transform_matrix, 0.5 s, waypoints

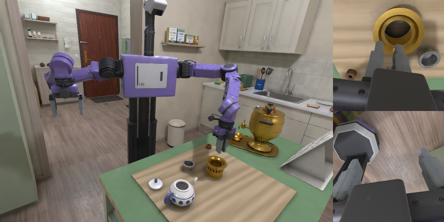R 320 -431 283, 0 0 -100, 0 -100 0, 94. L 561 237 136, -1 0 -100, 8 -100 0, 19. Base. Camera 1149 -284 578, -88 34 -34, 34 94 6
right matrix: 1.000 0.000 0.000 0.320 0.000 -1.000 0.000 -0.431 0.000 0.000 -1.000 0.283; gripper: 0.094
left matrix: 0.997 0.075 -0.007 0.561 0.075 -0.997 0.001 0.237 -0.007 -0.002 -1.000 0.136; gripper: 0.019
base: 0.000 0.000 0.000

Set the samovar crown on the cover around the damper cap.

right matrix: 1.000 0.000 0.000 0.320 0.000 -1.000 0.000 -0.430 0.000 0.000 -1.000 0.283
left matrix: 0.998 0.059 0.001 0.568 0.059 -0.998 -0.001 0.219 0.001 0.001 -1.000 0.108
